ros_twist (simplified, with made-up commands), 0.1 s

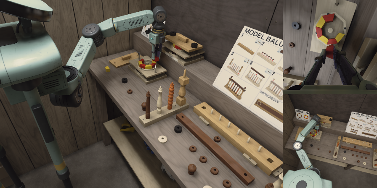R 786 143 146, -3 5 -100, 97 24 -2, 20. Base. Camera 113 -821 763, 41 68 -61, 86 -51 0

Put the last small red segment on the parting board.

twist: {linear: {x: 0.062, y: 0.184, z: -0.054}, angular: {x: 0.00, y: 0.01, z: 0.33}}
gripper: {position: 0.000}
cmd_vel: {linear: {x: 0.000, y: 0.000}, angular: {z: 0.00}}
